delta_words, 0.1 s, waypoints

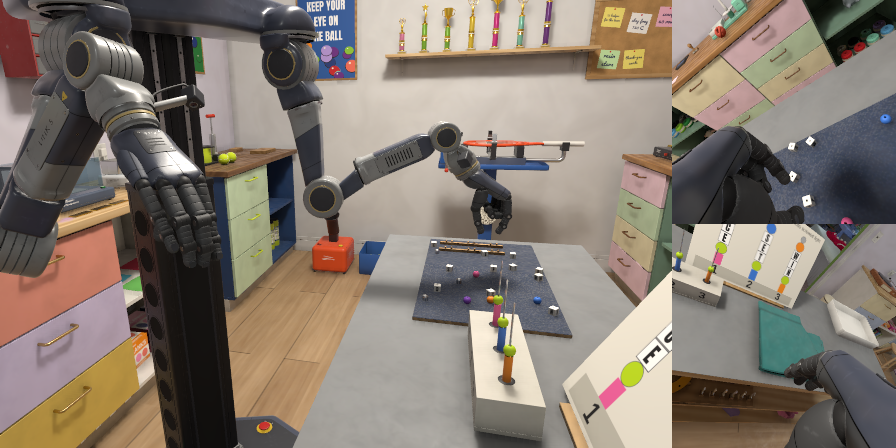R -188 162 500, 0 100 0, 75 0 -66, 96, tips 15 -12 123, 21 106 124, 4 106 125, -13 107 122, -28 104 102. L 349 290 952, 0 100 0, -100 0 8, 13, tips 15 -27 125, 15 -66 125, 7 -43 74, -10 -40 66, -22 -39 60. Base. Camera 412, 0 28 96, 100 2 0

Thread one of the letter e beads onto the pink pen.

R right 0 L right 14 down 15 away 49 ccw 1 close 1t500500499i500500499m500500500r500501499l500500500 B500500500
